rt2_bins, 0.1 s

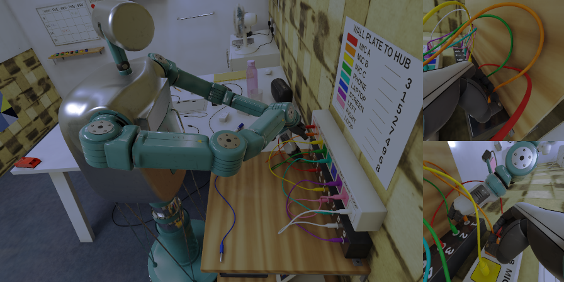R 624 90 170, 64 -9 -77, -1 99 -13, 0, tips 18 38 105, 20 53 106, 6 43 71. L 622 140 26, 64 9 -77, 1 99 12, 0, tips 18 -38 105, 19 -53 106, 7 -43 71. Base. Camera 406 -685 778, -15 78 -60, 99 8 -15

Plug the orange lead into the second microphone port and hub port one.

0 128 128 128 128 128 128 255 127 124 130 128 131 130 128 128 128 129 128 128 128 128 128 255 128 128 128 128 128 128 128 128 127 128 128 128
